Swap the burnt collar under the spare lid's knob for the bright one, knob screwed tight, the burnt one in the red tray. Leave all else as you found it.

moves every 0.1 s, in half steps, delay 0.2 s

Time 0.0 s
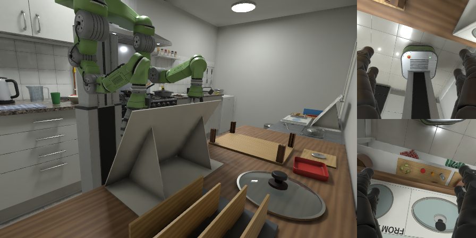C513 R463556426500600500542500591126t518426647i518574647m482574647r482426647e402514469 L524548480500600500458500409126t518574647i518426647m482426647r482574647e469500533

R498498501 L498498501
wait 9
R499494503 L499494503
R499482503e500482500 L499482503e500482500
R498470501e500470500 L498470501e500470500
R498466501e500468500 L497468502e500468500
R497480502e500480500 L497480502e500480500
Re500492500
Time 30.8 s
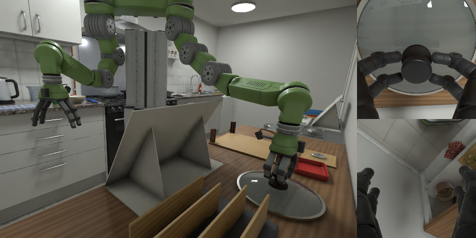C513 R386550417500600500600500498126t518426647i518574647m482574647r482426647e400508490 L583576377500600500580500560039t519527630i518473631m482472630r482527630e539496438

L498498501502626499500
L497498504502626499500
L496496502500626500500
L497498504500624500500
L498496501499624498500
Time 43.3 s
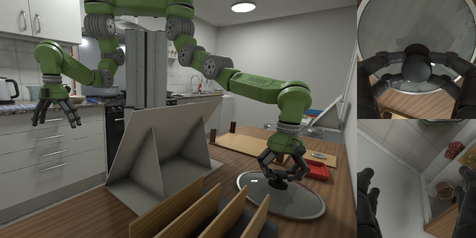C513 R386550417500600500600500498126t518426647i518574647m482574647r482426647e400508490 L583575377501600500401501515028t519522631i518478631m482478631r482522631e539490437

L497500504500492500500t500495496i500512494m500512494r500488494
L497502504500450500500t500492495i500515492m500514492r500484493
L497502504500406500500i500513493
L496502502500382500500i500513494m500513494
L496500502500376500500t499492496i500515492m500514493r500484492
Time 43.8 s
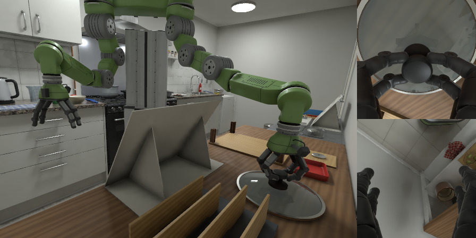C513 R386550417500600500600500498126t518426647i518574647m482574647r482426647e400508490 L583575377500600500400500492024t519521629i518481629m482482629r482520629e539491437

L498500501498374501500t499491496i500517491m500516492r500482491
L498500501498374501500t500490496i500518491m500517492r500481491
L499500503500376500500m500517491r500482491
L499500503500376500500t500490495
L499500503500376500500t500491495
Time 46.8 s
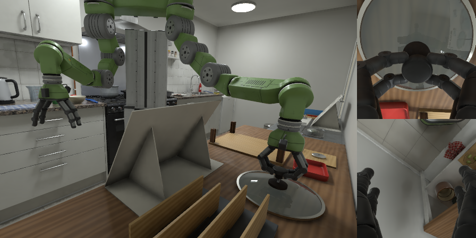C513 R386550417500600500600500498126t518426647i518574647m482574647r482426647e400508490 L583573377500600500421500561024t518521630i518481630m482482630r482520630e538498438

L498486505
L497472511
L496452527
L493442547500498500500i499511495m499510495r499488494
L492448574500496500500t500493497i499512494m499512495r499486493
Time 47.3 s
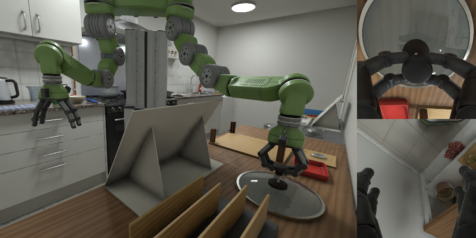C513 R386550417500600500600500498126t518426647i518574647m482574647r482426647e400508490 L583569378500600500421500561024t518521630i518481630m482482630r482520630e537499440

L492466599t500492496i499514493m499513493r499484492
L489484617503496501500i499515492m499514493r499484491
L488494622503496501500i499515492m499514493
L488502624503496501500i499515492m499514493r499484492
L491510620
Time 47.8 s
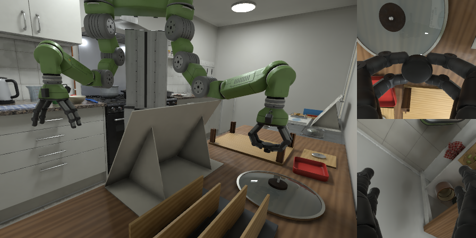C513 R386550417500600500600500498126t518426647i518574647m482574647r482426647e400508490 L581560400501600499419501559023t518520629i518482629m482482629r482519629e531511455

L492530604503496501500
L492552583
L493570556
L496578531
L498572513
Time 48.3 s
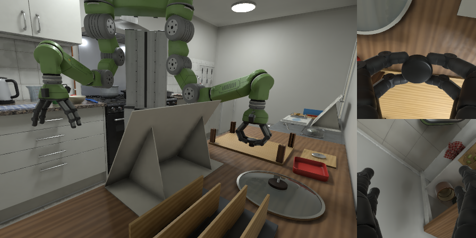C513 R385550417500600500600500498126t518426647i518574647m482574647r482426647e400508490 L579567426500600499418501557023t518520629i518482629m482482629r482519629e521520473

L498562505
L499546503
L498532501t500494497i499512495m499511495r499487494
L498518501t500498499i500504498m500504498r500495498
L497510504t500501500i500500501m500499500r500500501
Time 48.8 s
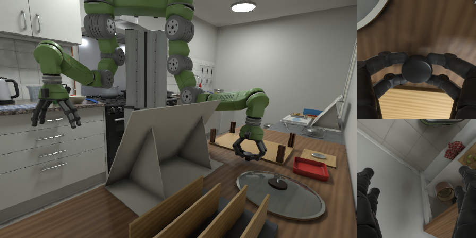C513 R386550417500600500600500498126t518426647i518574647m482574647r482426647e400508490 L579584429500600500418500557023t518520629i518482629m482482629r482519629e518523476

Lt500501500i500499500r500501500
Lt500502500i500499500m500499500r500501500
Lt500502500i500498500m500498500r500502500
Lt500506500i500494500m500494500r500506500
Lt500507501i500492500m500491500r500508500
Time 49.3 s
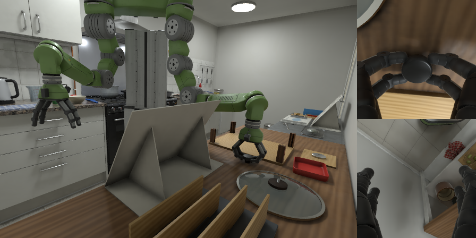C513 R385550417500600500600500498126t518426647i518574647m482574647r482426647e400508490 L579586429500600500418500557028t518523629i518479630m482480630r482521630e518524476

Lt500505501i500492500
Lt500501501i500497501m500497501r500503501
hold
L498488501i500501500r500499500
L498478501r500499500
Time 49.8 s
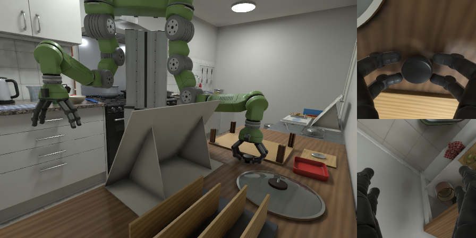C513 R386550417500600500600500498126t518426647i518574647m482574647r482426647e400508490 L579586429500600500418500557042t518529631i518471631m482471630r482529630e518524476

L498460501
L499448503t500502500i500497500m500497500r500503500
L501434497t500503500i500496500
L502430490501504502500m500497500r500503500
L506428472501514502500
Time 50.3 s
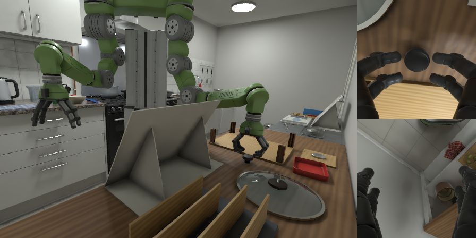C513 R386550417500600500600500498126t518426647i518574647m482574647r482426647e400508490 L579577429501600500418501557043t518530631i518471630m482470631r482530631e518523476

L511436451501524502500
L514454425500534500500
L518474405500542500500
L514490393500546500500
L510494391500548500500
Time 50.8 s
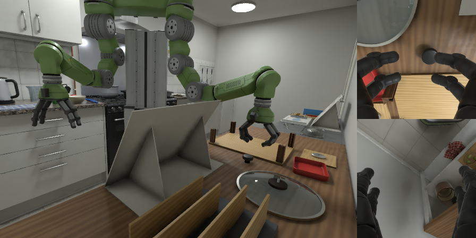C513 R385550417500600500600500498126t518426647i518574647m482574647r482426647e400508490 L582562416500600500430500572048t518532631i518468630m482468631r482532630e525517468

L503498390497548499500
L499502392497546499500
L497520404497540499500
L495534419497534499500
L494538446497524499500
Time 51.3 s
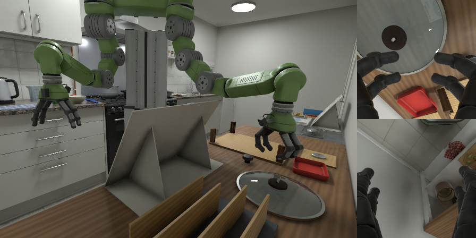C513 R386550417500600500600500498126t518426647i518574647m482574647r482426647e400508490 L584562387499600501465499594048t518532631i518468630m482468631r482532630e535506449

L495530469496514497500
L496518488
hold
hold
hold
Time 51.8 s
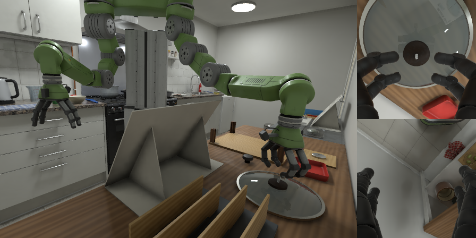C513 R386550417500600500600500498126t518426647i518574647m482574647r482426647e400508490 L583570377500600501480499598048t518532631i518468630m482468631r482532630e538498438

L499508503
L499518503
L499528503
L499534503
L499536503
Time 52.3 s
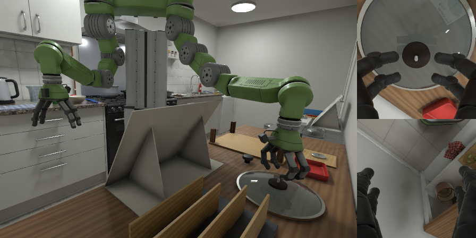C513 R386550417500600500600500498126t518426647i518574647m482574647r482426647e400508490 L583573377500600500480500598048t518532631i518468630m482468631r482532630e538498439

L499530503t500498500i500503500m500502500r500497500
L498520501t500493500i500508500m500508500r500495500
L496514502t500491500i500505500m500505500r500495500
Lt500495500i500505500m500505500r500495500
Lt500501499i500500501m500501500r500495500
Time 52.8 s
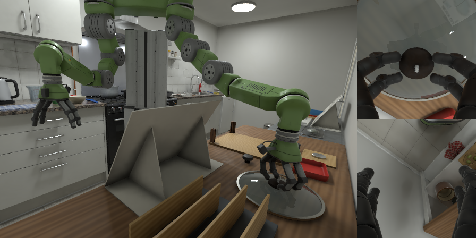C513 R386550417500600500600500498126t518426647i518574647m482574647r482426647e400508490 L583581377500600500480500598039t518527631i518473630m482472631r482528630e539495436

Lt500499498i500504499m500504498r500497499
Lt500494497i500512495m500513495r500489496
Lt500488495i500519491m500520491r500482491
L499496503t500486494i500522489m500522489r500479489
L499490503
L499478503t500488495i500519491m500520491r500481491
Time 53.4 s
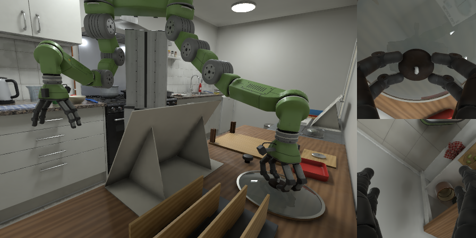C513 R386550417500600500600500498126t518426647i518574647m482574647r482426647e400508490 L583581377500600500480500598038t518527630i518473631m482473631r482526631e539495436

L497468504t500490496i500515493m500516493r500485493
L498458505t500489495i500517492m500518492r500482492
L504448507500502500500i500516493m500517493r500484493
L517436516500508500500t501488495i500518492m500519492r500482491
L535426527501516502500t501487494i500520490m500521490r500480490
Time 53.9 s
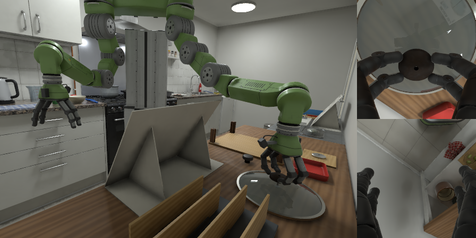C513 R386550417500600500600500498126t518426647i518574647m482574647r482426647e400508490 L584575377501600500480500598038t518527631i518473631m482473631r482526631e538498438

L552420543501524502500t500486494i500521490m500522490r500479489
L566416551500528500500m500521490
L571416557500532500500
L573416557503532501500
L573414556503532501500
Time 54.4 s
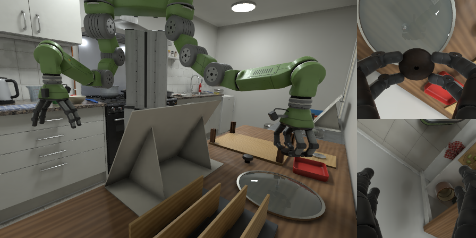C513 R386550417500600500600500498126t518426647i518574647m482574647r482426647e400508490 L596556386500600499498501600038t519527631i518473631m482474630r482526631e542497443

L573414556502532499500
L573416556502532499500
L573416556502532499500
L573414556500532500500
L570416556500530500500
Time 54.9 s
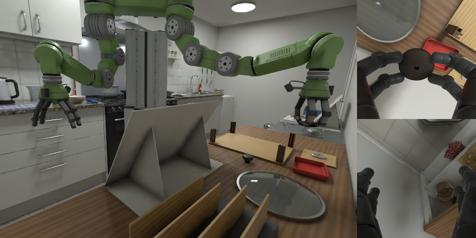C513 R386550417500600500600500498126t518426647i518574647m482574647r482426647e400508490 L615534400500600500527500596038t519527631i518473631m482474630r482526631e554486447

L567418555502530499500
L563424550502528499500
L548440540500522500500
L530460527500514500500
L512482514t500487493i500519491m500518492r500481491
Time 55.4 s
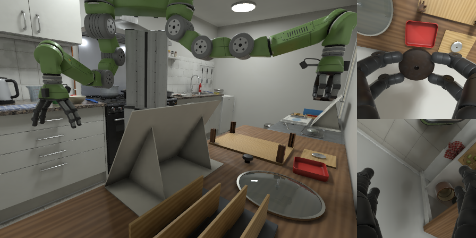C513 R386550417500600500600500498126t518426647i518574647m482574647r482426647e400508490 L633514413500600500551500586038t519527631i518473631m482474630r482526631e566467451

Lt500490494i500515493m500514494r500485493
L496498502
hold
hold
R499504503 L497502504
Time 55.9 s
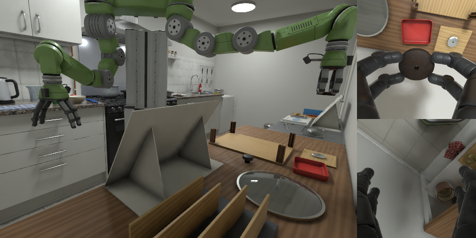C513 R386550417500600500600500498126t518426647i518574647m482574647r482426647e400508490 L636511415500600500555500584038t519527631i518473631m482474631r482526631e569461452

R499514503e500514500 L497512504e500512500
R499524503e499526498 L495522503e500524500
R496534502e499536498 L495532503e500534500
R496542502e500540500 L496540502e500540500
R498550501e500544500 L498546501e502544499
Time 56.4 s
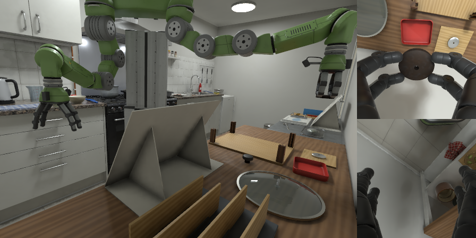C513 R386554417500600500600500498126t518426647i518574647m482574647r482426647e400511490 L636515415500600500554500584038t519527631i518473631m482474631r482526631e569464453

R499550503e500548500 L496546502e502546499
R499548503e500548500 L497544504e500548500
R496546502e500548500 L497546504e500548500
R496546502e499546498 L497544504e502546499
R498544501e499546498 L496542502e502544499
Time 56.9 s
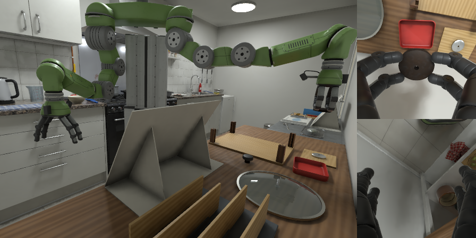C513 R386567417500600500600500498126t518426647i518574647m482574647r482426647e400523490 L636528415500600500554500584038t519527631i518473631m482474631r482526631e569476452

R498544501e500546500 L496542502e502544499
R498546501e500546500 L496544502e500544500
R497542504e500544500 L497540504e500542500
R499544503e500544500 L497540504e502542499
R499544503e500544500 L497540504e502544499
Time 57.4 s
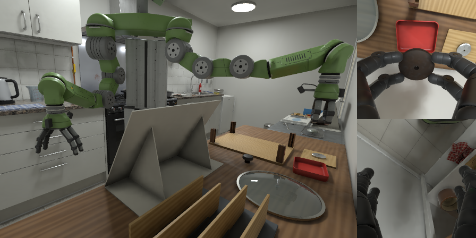C513 R386579417500600500600500498126t518426647i518574647m482574647r482426647e400535490 L636540415500600500554500584038t519527631i518473631m482474631r482526631e569488452

R498546501e499546498 L496544502e500546500
R496544502e499546498 L496542502e502544499
R496544502e499544498 L496542502e502542499
R499542503e500542500 L497538504e502540499
R499542503e500542500 L497540504e502542499
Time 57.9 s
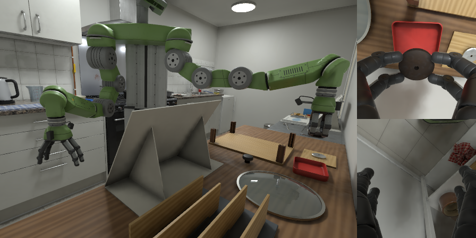C513 R386590417500600500600500498126t518426647i518574647m482574647r482426647e400546490 L636551415500600500554500584038t519527631i518473631m482474631r482526631e569500452

R499542503e500544500 L497540504e502542499
R498542501e499544498 L496542502e502542499
R498540501e499542498 L498538501e502540499
R498540501e499540498 L498536501e502540499
R498536501e499538498 L497530504e502536499
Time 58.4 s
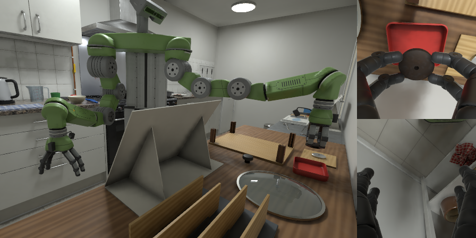C513 R386601417500600500600500498126t518426647i518574647m482574647r482426647e400558490 L636562415500600500554500584038t519527631i518473631m482474631r482526631e569511453

R498526501e499532498 L497524504i501515494m501514494r501485493e501532497
R499516503e499520498 L497514504e502520499
R499506503 L496504502e500506500
Re500502500 Le499500498
hold
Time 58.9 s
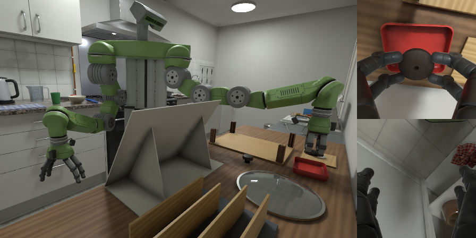C513 R386608417500600500600500498126t518426647i518574647m482574647r482426647e400566490 L636569415500600500554500584038t519527631i518473631m482474631r482526630e569519452

hold
Li501515494m501515494r501485494
L499502503i501515494m501515494r501485494
L499510503i501515494m501515494r501485494
L499520503i501515494m501515494r501485494
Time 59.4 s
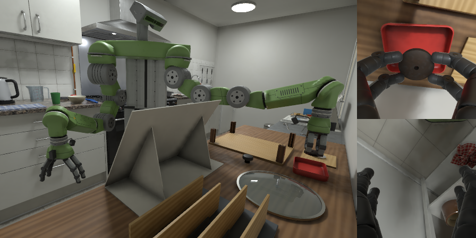C513 R386608417500600500600500498126t518426647i518574647m482574647r482426647e400566490 L636569415500600500554500584038t519527630i518473631m482474631r482526631e569519452

L499538503500502500500i501515494m501515494r501485494
L499550503i501515494m501515494r501485494
L499554503i501516494m501515494r501485494
L499548503t500490495i501516493m501515493r501485493
L498536501t500489494i501517492m501517492r501484492
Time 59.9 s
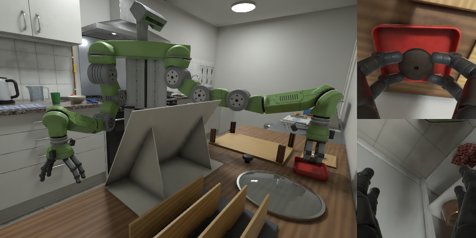C513 R386608417500600500600500498126t518426647i518574647m482574647r482426647e400566490 L636578415500600500555500583038t519527630i518473631m482474631r482526631e569523452

L498526501t500492496i501512495m501511495r501489495
L498514501t500498499i500503499m500503499r500497499
L497508504t500501500i500499500m500499500r500501500
Lt500502500i500498500m500498500r500502500
Lt500503500i500497500m500497500r500503500
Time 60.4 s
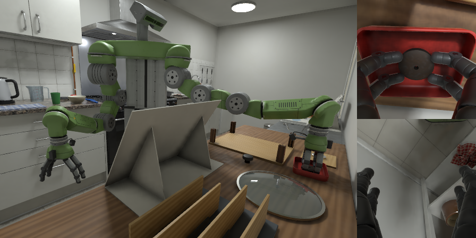C513 R386608417500600500600500498126t518426647i518574647m482574647r482426647e400566490 L637586415500600500555500583038t519527630i518473631m482474631r482526630e569527453

Lt500503500i500497500m500497500r500503500
Lt500503500i500497500m500497500r500503500
L498494501
L496484502i500499500
L496470502t499500500r500501500
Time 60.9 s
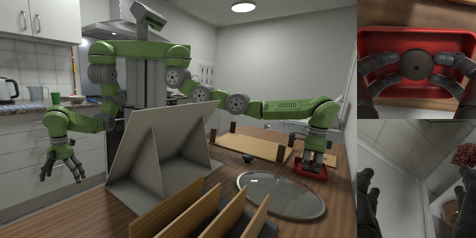C513 R386608417500600500600500498126t518426647i518574647m482574647r482426647e400566490 L637587416500600500555500583046t519531630i518469631m482470631r482530630e569527453

L496452502
L495438503500492500500
L488430504500476500500
L480430504500454500500m500499499r500501500
L470434502500430500500
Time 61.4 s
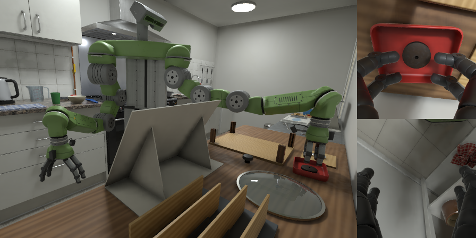C513 R386608417500600500600500498126t518426647i518574647m482574647r482426647e400566490 L636576415500600500552500586047t518531630i518469631m482469631r482531630e569524453

L465436503501412502500t500501501m500499500
L462438502499408503500
L465442503499416503500
L474458502501436502500
L484474504501458502500
